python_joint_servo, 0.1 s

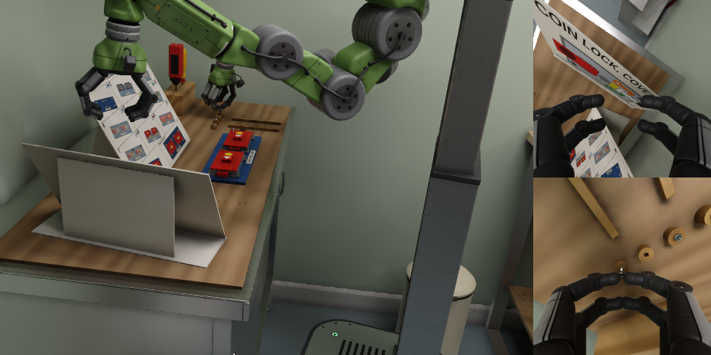R joints 5 19 48 40 138 117 67, 655 -263 40, 19 -7 -98, 36 93 0, 3, tips 18 -10 131, 18 9 131, -18 6 130, -18 -6 130. L joints 39 39 70 13 118 150 -60, 522 559 265, 11 9 -99, 75 65 14, 45, tips 18 31 131, 18 -30 131, -18 -30 131, -18 29 130. Torso joints 740. Base. Camera -54 1448 621, 26 -87 -41, -95 -32 6
right.servo_j([0.091, 0.330, 0.835, 0.698, 2.403, 2.038, 1.161])
right.gripper.move(0.003)
right.move_thumb(0.018, -0.010, 0.131)
right.move_index(0.018, 0.009, 0.131)
right.move_middle(-0.018, 0.006, 0.130)
right.move_ring(-0.018, -0.006, 0.130)
left.servo_j([0.688, 0.687, 1.219, 0.221, 2.060, 2.623, -1.055])
left.gripper.move(0.045)
left.move_thumb(0.018, 0.031, 0.131)
left.move_index(0.018, -0.030, 0.131)
left.move_middle(-0.018, -0.030, 0.131)
left.move_ring(-0.018, 0.029, 0.130)
torso.move(0.740)
base.move(0.000, 0.000, 0.000)

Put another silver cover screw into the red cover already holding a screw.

right.servo_j([0.080, 0.322, 0.896, 0.681, 2.369, 2.109, 1.057])
right.gripper.move(0.000)
right.move_thumb(0.018, -0.005, 0.128)
right.move_index(0.018, 0.002, 0.127)
right.move_middle(-0.018, 0.002, 0.127)
right.move_ring(-0.018, -0.001, 0.128)
left.move_thumb(0.018, 0.030, 0.131)
left.move_middle(-0.018, -0.029, 0.130)
